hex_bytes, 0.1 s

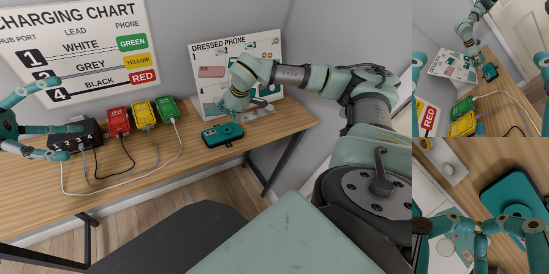R 99 474 531, -4 95 32, -73 19 -66, 11, tips 0 -16 133, 10 5 133, -12 7 132. L -292 265 271, 92 19 34, 32 13 -94, 142, tips 0 82 147, 71 -41 147, -71 -41 147. Camera 545, 0 75 66, 100 0 0

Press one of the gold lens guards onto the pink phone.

7EC8C280A7938B47F6FFF8008008008008008008008008007FC7FB7FE800800800000800800800800800800800800800
